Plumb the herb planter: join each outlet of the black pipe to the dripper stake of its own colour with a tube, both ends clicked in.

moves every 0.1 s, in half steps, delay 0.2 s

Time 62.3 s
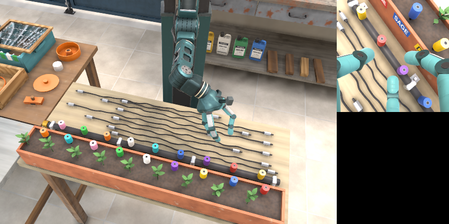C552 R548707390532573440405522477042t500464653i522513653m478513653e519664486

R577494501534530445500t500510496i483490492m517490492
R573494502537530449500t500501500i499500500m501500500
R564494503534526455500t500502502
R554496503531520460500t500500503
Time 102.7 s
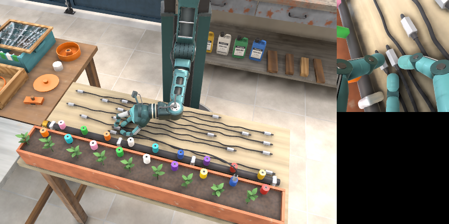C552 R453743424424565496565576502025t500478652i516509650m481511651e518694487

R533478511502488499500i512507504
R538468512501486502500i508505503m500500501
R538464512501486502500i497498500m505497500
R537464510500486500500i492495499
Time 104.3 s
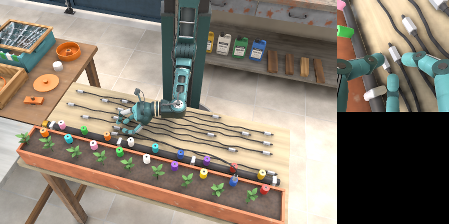C552 R454741424424565499565576501030t500477652i520512653m480512653e519695488

R490508503
Rt500503500i498499500m503498500
Rt500504499i496498499m505497498
R497508500t500512495i485491493m516491492
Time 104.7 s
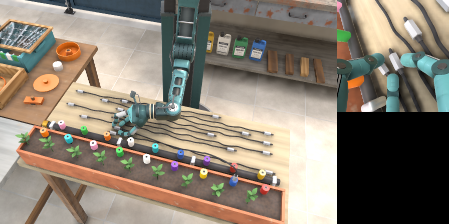C552 R451743424424565498565576501028t500478652i519511652m480511653e518694485

Rt500503500i497498500m503498500
Rt500505498i494497497m506497497
R501504502t500501501i499499500m502499500
R501506502t500502499i498499499
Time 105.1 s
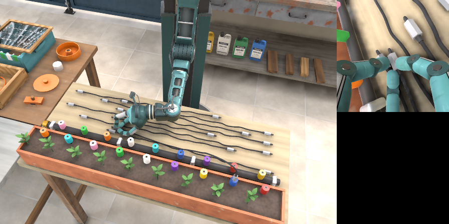C552 R450744424424565498565576501011t500485651i512507650m488507650e518694485

hold
Rt500501500m503498500
hold
hold
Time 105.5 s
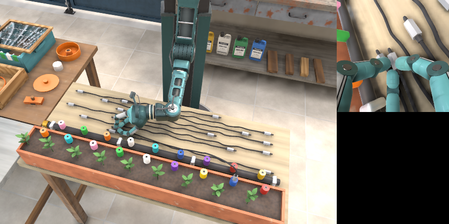C552 R450744424424565498565576501009t500487650i511507650m489506650e518694485

Rt500501500i497498499m503498499
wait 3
Ri496498499
hold
hold
Rt500501500
hold
Rm504498499
Rm504498498
hold
Ri496498498
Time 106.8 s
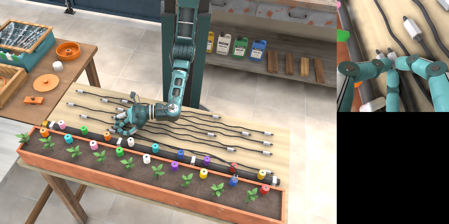C552 R451744424424565498565576501007t500490650i511506651m489506651e518694485

hold
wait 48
R500500500500500500500i497498499m503498499
R500496500t500497501i500500501m499500500
R500496500t500489502i507504501m493504501
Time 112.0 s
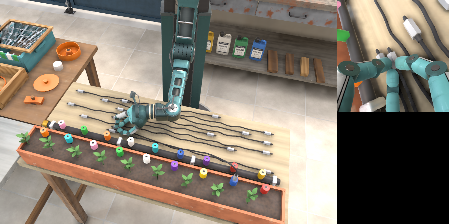C552 R451744424424565498565576501007t500490650i511506650m489506650e518694485

Rt500488502i508505501m491505501
Ri508505501m491505502
Rm493504502
Ri505503501m494503501
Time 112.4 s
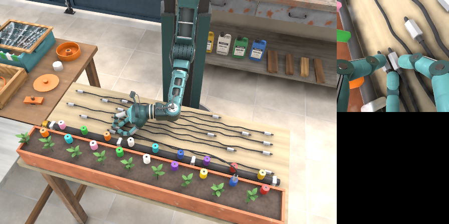C552 R450743424424565498565576501023t500479652i516509651m483510651e518694485

Ri504502501m495503501
Rm496502501
R500502500
Ri503502501
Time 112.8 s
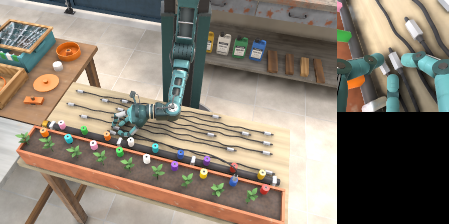C552 R450743424424565498565576501030t500477652i519511652m479512652e518694485

Ri503502502
Rm498501501
R497506500i503502502
R496508501
Rm499501501
R496508501t500502500i499499500m501500501
Rt500503499i495497498m504498498
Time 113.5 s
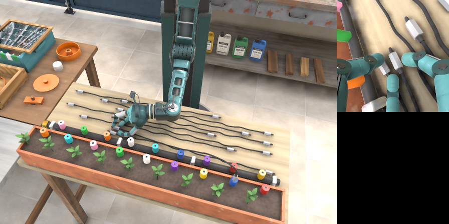C552 R450743424424565498565576501030t500477652i520512653m479512652e518694485

R496510501t500513494i482490491m517490491
Rt500504500i496498500m504498500
Ri500500503
R498504501t500498503i507504503m493504503
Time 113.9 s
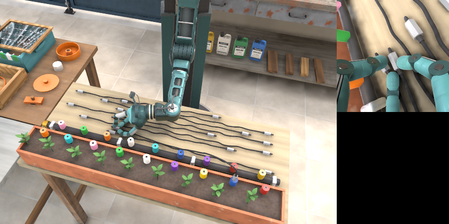C552 R450744424424565498565576501011t500485649i511506649m488507648e517694485

Rt500502501i506503502m494504502
R498506501t500504501
Rt500504500
Rt500505500
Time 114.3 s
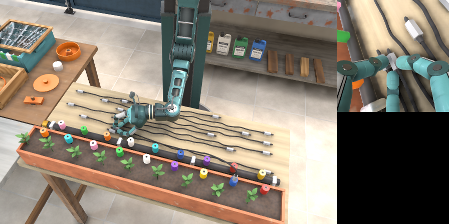C552 R450744424424565498565576501014t500485652i513507651m486508650e517694485

Rt500505500
Rt500505500
Rt500505500
Rt500505500
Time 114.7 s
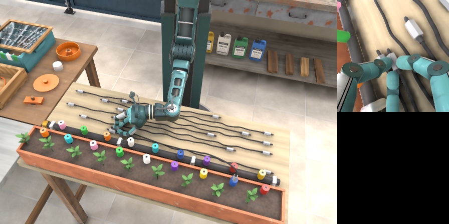C552 R450744424424565498565576501010t500491653i513508651m486508650e517694485

Rt500503499i501501501m498501501
Rt500506497i495497499m504498499
Rt500506496i495497498
Rm504498499
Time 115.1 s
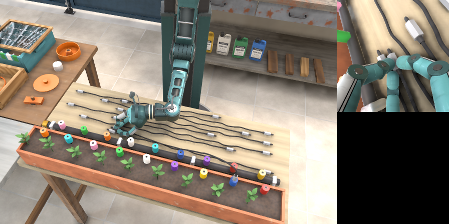C552 R450744424424565498565576501008t500494653i513507651m486508650e517694485

R498508501502500499500
Rm503498499
hold
hold
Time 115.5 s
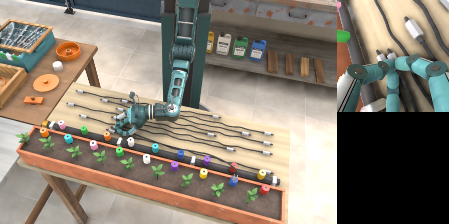C552 R450744424424565498565576501004t500496652i511506650m488507650e517694485

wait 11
R500504500t500503498i498499499m502499499
R500500500500500500500t500498499i499500500m501499500
Rt500487501i505503502m496502502
Rt500482501i509505502m492504502
Ri510506502m491505502
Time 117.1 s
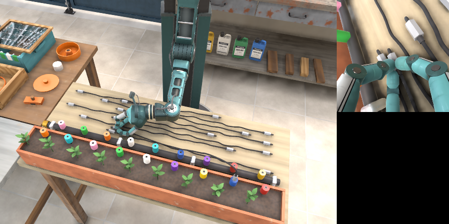C552 R450744424424565498565576501006t500494651i511506651m488507651e517694485

Ri509505502m492505502
Ri508505502m493504502
R503502500i508504502m493504501
R516490505502492499500m494504501
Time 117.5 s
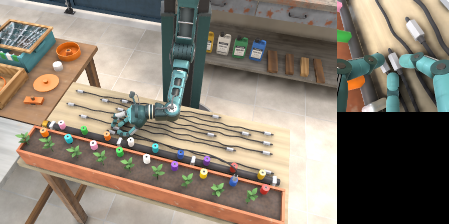C552 R450743424424565498565576501026t500478652i517510651m482510652e517694485

R531478512502482499500i506504502m495503501
R538468515500478500500
R539464516500480500500i498499500m502499500
R538464515500480500500i496498499m504498499
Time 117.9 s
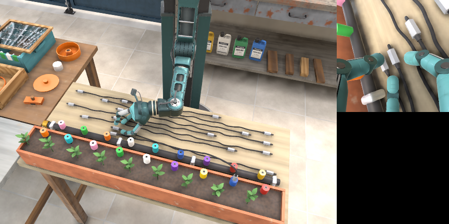C552 R454740425425565492565576507036t500477652i524514653m476514653e519695491

R534468513500480500500i496498499
R522480506m502499500
R507494503500496500500m501499500
R500500500i499499500
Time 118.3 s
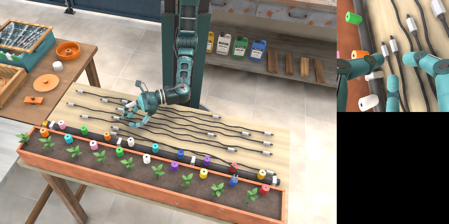C552 R462733428427565481563576516031t500477652i521512653m479512652e522697505

hold
R495504496
R469522485500508503500
R442542475500516503500
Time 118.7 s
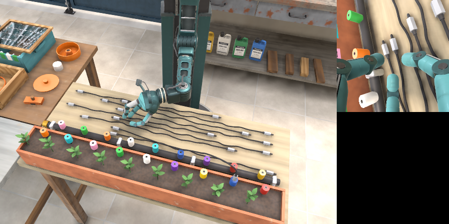C552 R462733428427565481563576517030t500477652i520512653m480512652e522697506

R442544478
R459534488
R478520496
R488510501500498500500
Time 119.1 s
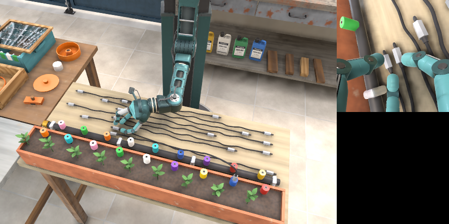C552 R452740424425565486563576512029t500477652i520511653m480512652e520696496

R496506505500482500500
R499506508500466500500
R501504509500474500500
R502500503
